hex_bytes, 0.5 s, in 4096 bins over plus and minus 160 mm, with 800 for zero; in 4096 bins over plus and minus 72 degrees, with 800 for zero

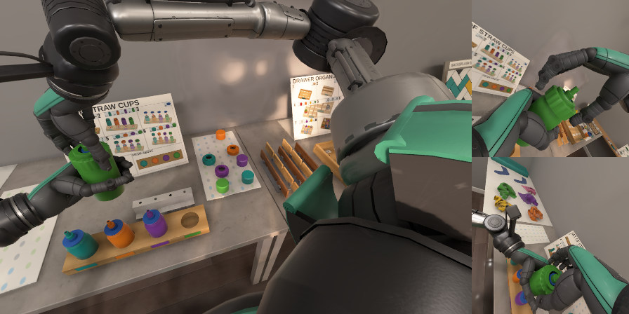R -251 223 240, -4 100 -3, -90 -2 43, 68, tips 15 5 125, 21 87 126, 4 88 126, -13 88 122, -28 89 109. L -212 277 250, 97 11 20, 20 -2 -98, 11, tips 15 -27 122, 21 -60 124, 4 -48 121, -12 -54 121, -28 -67 108. Base. Head -44 42. Camera 612, 1 68 73, 100 -1 0

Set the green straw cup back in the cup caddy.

7F27EB7FE7F78005D84DC8008008008008008008008008008008008008008008007FC82480379C7FE808FFF800800800800800800800800800800800800800800800800800800800800
